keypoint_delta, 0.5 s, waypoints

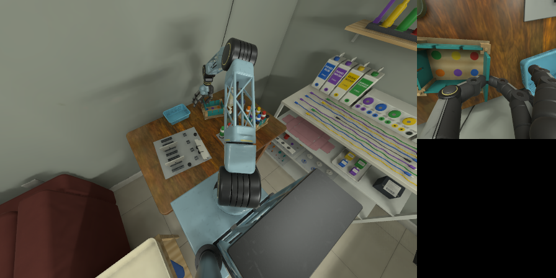R -34 813 946, -13 99 -3, -96 -14 -24, 0, tips 0 -11 174, 30 94 176, 0 10 177, -30 94 176. Camera 948, 0 82 57, 100 0 0

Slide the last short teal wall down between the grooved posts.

R499527500504500501496499499t500532480i500501500m500450462r500500501
